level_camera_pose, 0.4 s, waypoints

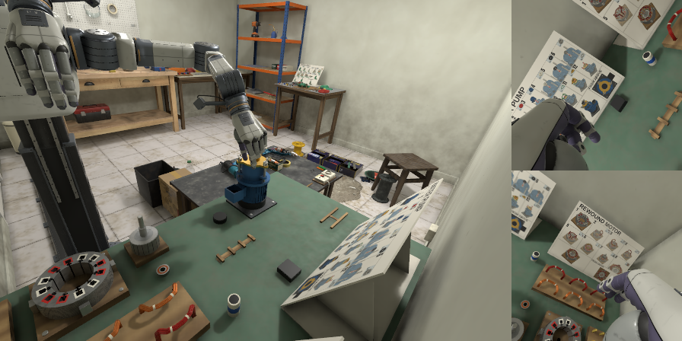R -353 108 462, 1 100 0, 59 0 -81, 96, tips 15 -12 123, 21 106 124, 4 106 125, -13 107 122, -28 104 102. L 0 303 616, 16 98 8, -45 0 89, 25, tips 15 -19 124, 15 -74 126, 7 -44 75, -9 -40 65, -22 -39 59. Base. Camera 537, 3 48 88, 100 -6 0
R412527366501600500559500419096t500500500i500500500m500500500r500500500l500500500 L500576404516598508455500589025t500500500i500500500m500500500r500500500l500500500 B500500500

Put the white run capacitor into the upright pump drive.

L494586363522597513450500586024t500500501r500500501l500499499
